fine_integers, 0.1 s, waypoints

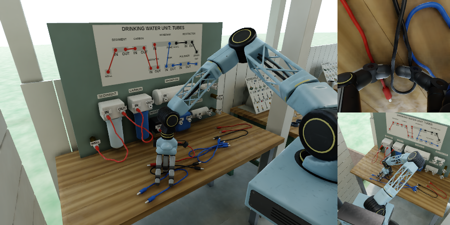R 621 153 4, 4 6 -100, -74 68 1, 7, tips 0 -17 158, 30 127 155, 0 13 160, -30 125 157. Base. Camera 8 627 636, 71 -58 -39, -64 -76 -3
62120,15275,385,-12395,28200,648,658,0,-1697,15782,3034,12653,15528,0,1291,16026,-3035,12504,15660,0,0,0

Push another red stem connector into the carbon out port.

61924,15233,-97,-12418,28024,587,478,0,-1824,15772,3034,12532,15625,0,886,16019,-3034,12490,15664,-5,-1,3
